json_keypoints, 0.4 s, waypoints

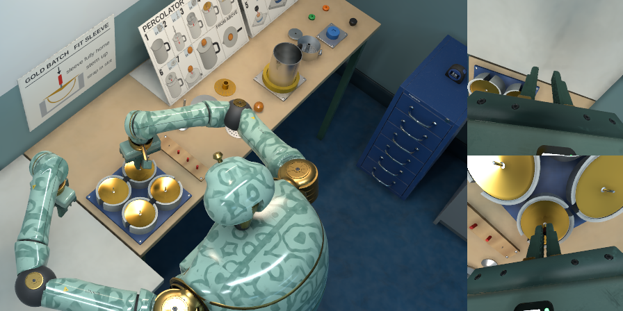R 535 -103 870, 1 1 -100, 35 94 1, 6. L 561 190 950, 0 2 -100, 98 18 0, 24. Base. Camera -170 637 2559, 26 -48 -84, -76 -64 13
{"right": {"points": [533.6, -103.9, 990.1, 530.3, -115.5, 870.0, 539.3, -90.9, 870.3]}, "left": {"points": [561.5, 187.9, 1069.7, 583.0, 194.4, 949.8, 539.3, 186.3, 949.7]}, "base": [0.0, 0.0, 0.000]}

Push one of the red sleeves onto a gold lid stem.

{"right": {"points": [533.2, -103.7, 975.9, 531.0, -112.8, 855.8, 538.0, -93.8, 856.0]}, "left": {"points": [561.6, 187.9, 1069.6, 583.1, 194.4, 949.6, 539.4, 186.3, 949.6]}, "base": [0.1, 0.1, 0.000]}
